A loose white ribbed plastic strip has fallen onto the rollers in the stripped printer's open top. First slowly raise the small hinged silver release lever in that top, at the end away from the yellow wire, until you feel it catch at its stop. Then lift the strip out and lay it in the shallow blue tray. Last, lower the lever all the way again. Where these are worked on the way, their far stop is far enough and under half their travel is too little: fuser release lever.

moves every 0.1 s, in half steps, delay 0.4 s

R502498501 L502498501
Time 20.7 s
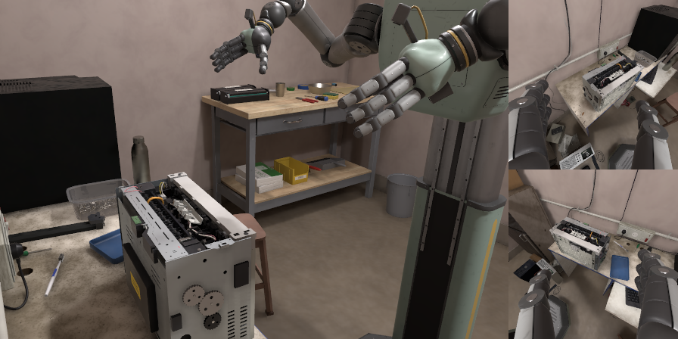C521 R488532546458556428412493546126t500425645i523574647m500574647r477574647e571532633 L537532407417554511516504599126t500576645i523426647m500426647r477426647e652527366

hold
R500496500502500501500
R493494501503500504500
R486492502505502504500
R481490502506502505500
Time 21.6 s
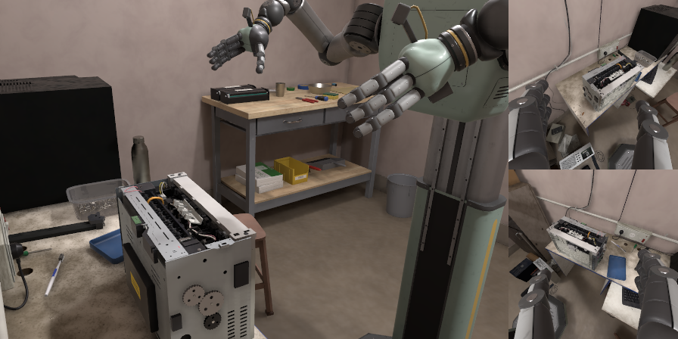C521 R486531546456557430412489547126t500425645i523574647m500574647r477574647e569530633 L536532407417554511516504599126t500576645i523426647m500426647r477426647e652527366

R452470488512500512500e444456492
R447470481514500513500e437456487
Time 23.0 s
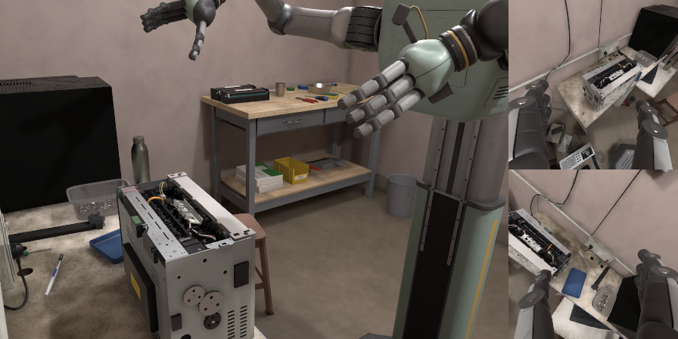C521 R445513518440558445420450533126t500425645i523574647m500574647r477574647e523503617 L536532407417554511516504599126t500576645i523426647m500426647r477426647e652527366

R482522391498498504500e445536404
R488530394497498501500e454544402
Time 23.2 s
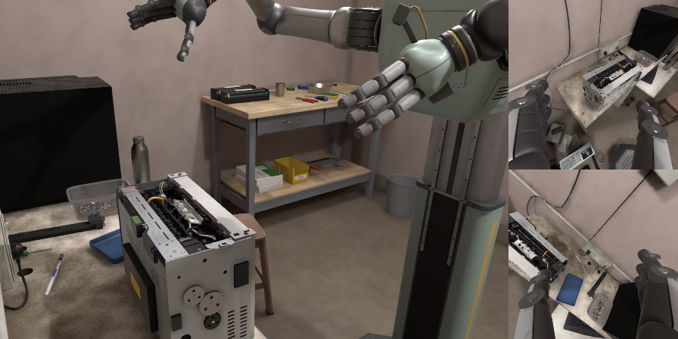C521 R440512507439557445422446530126t500425645i523574647m500574647r477574647e514503608 L537532407417554511516504599126t500576645i523426647m500426647r477426647e652527366

R494538395496500498500e463548399
R498544399495502496500e472550402
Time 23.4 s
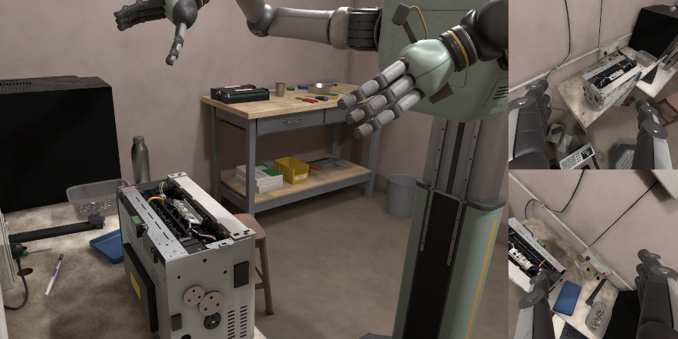C521 R436513495439556444422444529126t500425645i523574647m500574647r477574647e506504599 L537533407417554511516504599126t500576645i523426647m500426647r477426647e652526366

R505552404496502494500e481556402
R512558412497504492500e490560406
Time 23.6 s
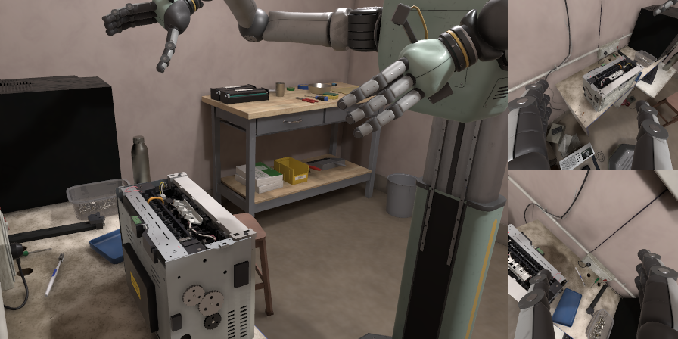C521 R434516483439555443422444529126t500425645i523574647m500574647r477574647e500508588 L537533407417554511516504599126t500576645i523426647m500426647r477426647e652526366

R516562421498504490500e499560411
R521566426499504488500e506560416
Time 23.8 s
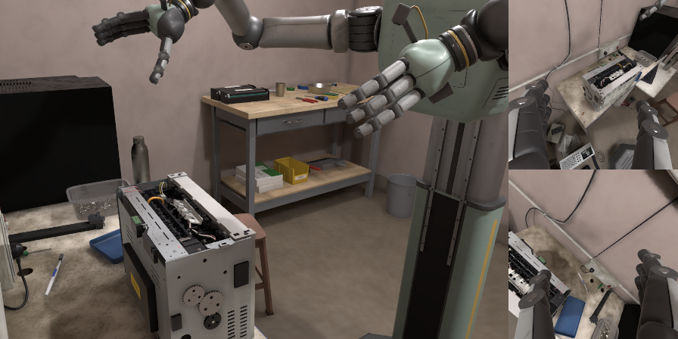C521 R433521471440556443421446530126t500425645i523574647m500574647r477574647e495513578 L537532407417554511516504599126t500576645i523426647m500426647r477426647e652526366

R525568432500504487500e512558417
R530568439502504487500e516554426
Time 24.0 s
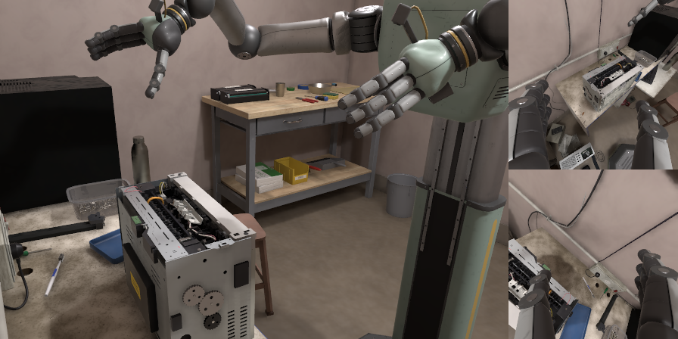C521 R433527461441557443420449531126t500425645i523574647m500574647r477574647e493519567 L537533407417554511516504599126t500576645i523426647m500426647r477426647e652526366

R533570447502504487500e521552435
R535566452503504486500e523546440
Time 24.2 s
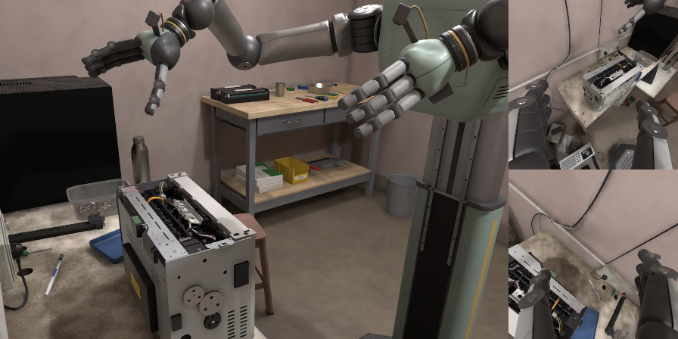C521 R434534452443559443418452532126t500425645i523574647m500574647r477574647e492525558 L537532407417554511516504599126t500576645i523426647m500426647r477426647e652526366

R534562459503502486500e525542445
R532554467503502488500e525538454
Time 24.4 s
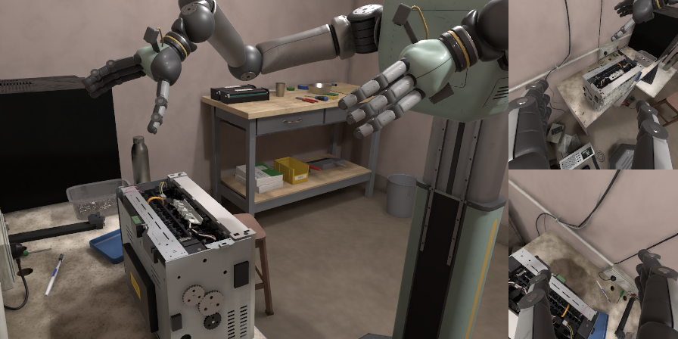C521 R437542445445563444416457534126t500425645i523574647m500574647r477574647e493531549 L537532407417554511516504599126t500576645i523426647m500426647r477426647e652526366

R531552473503502490500e524534460
R528542478503502490500e520526468
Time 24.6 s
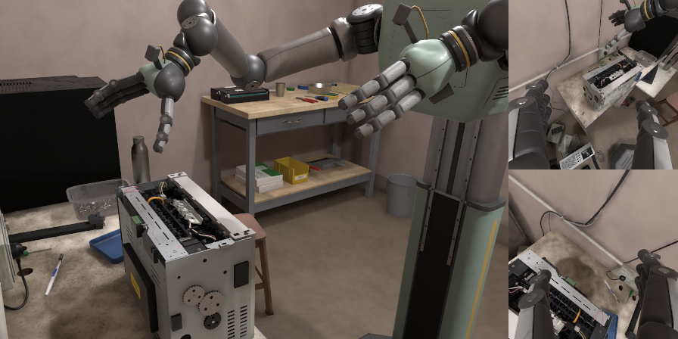C521 R440550439448566446415461534126t500425645i523574647m500574647r477574647e495537542 L537532407417554511516504599126t500576645i523426647m500426647r477426647e652526366

R526534484502502492500e518520473
R521526488501500494500e515516478
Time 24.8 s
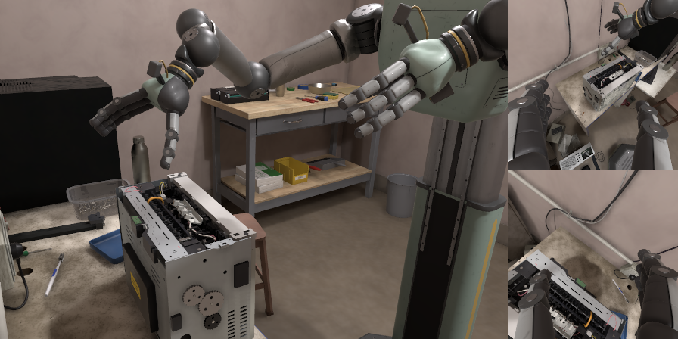C521 R443557434451569447413465535126t500425645i523574647m500574647r477574647e498542536 L537532407417554511516504599126t500576645i523426647m500426647r477426647e652526366

R514516494502500496500
R508508497
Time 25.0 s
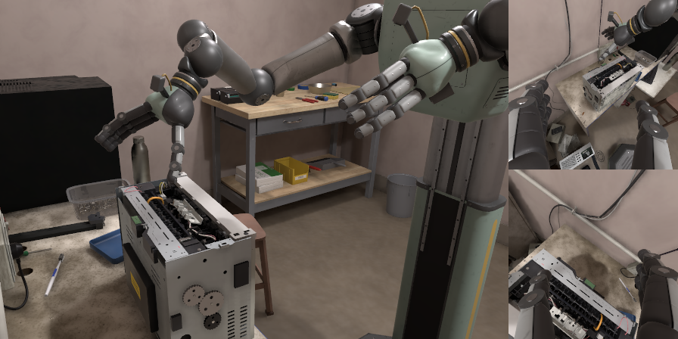C521 R446562431454572448412468535126t500425645i523574647m500574647r477574647e500545532 L537532407417554511516504599126t500576645i523426647m500426647r477426647e652526366

R504502500
hold
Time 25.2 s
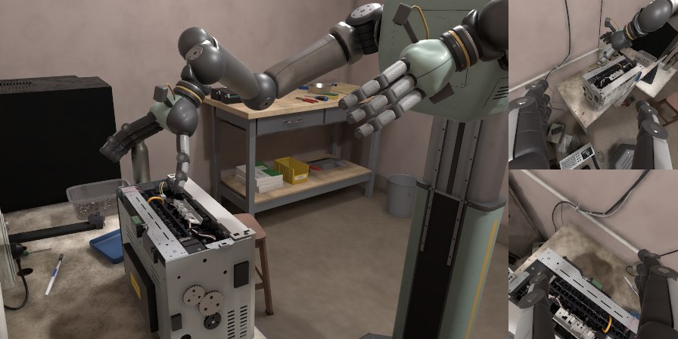C521 R449566429456573449411471535126t500425645i523574647m500574647r477574647e502548529 L537532407417554511516504599126t500576645i523426647m500426647r477426647e652526366

hold
hold
